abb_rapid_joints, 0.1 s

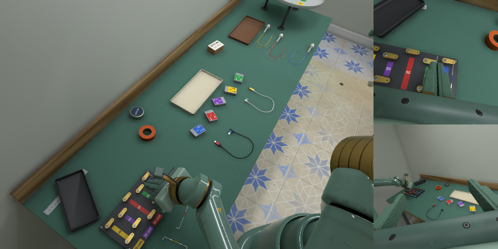R joints 27 50 -11 135 -85 54 -50, 386 -106 384, 22 97 -7, 98 -21 6, 110. L joints -49 40 32 124 24 -59 -103, 281 570 67, 54 49 -69, 66 -75 -2, 1. Torso joints 330. Camera -29 621 778, 56 -24 -80, -28 -96 9
T_ROB_R: MoveAbsJ [26.9,49.9,-11.4,134.7,-84.9,54.1,-50.3], vmax, fine, tool0;
T_ROB_R: g_MoveTo 110.0;
T_ROB_L: MoveAbsJ [-49.0,40.0,32.1,124.4,24.0,-58.6,-103.1], vmax, fine, tool0;
T_ROB_L: g_MoveTo 0.7;
Set_torso [330.2];

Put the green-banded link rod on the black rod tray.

T_ROB_L: MoveAbsJ [-48.9,40.1,32.2,124.6,24.3,-59.0,-103.0], vmax, fine, tool0;
T_ROB_L: g_MoveTo 0.0;
